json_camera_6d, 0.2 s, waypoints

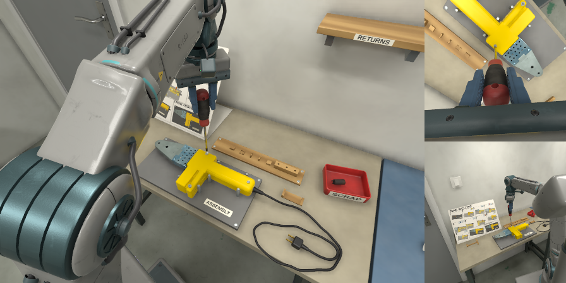R -20 -85 534, 3 67 74, -96 23 -17, 31. Camera 567, -3 -67 -74
{"arm": {"position": [-0.020, -0.085, 0.534], "rotation": [0.286, 0.702, -0.652, -0.958, 0.230, -0.173], "gripper": 0.031}}

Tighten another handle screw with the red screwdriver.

{"arm": {"position": [-0.019, -0.085, 0.534], "rotation": [0.751, 0.475, -0.458, -0.660, 0.568, -0.492], "gripper": 0.022}}
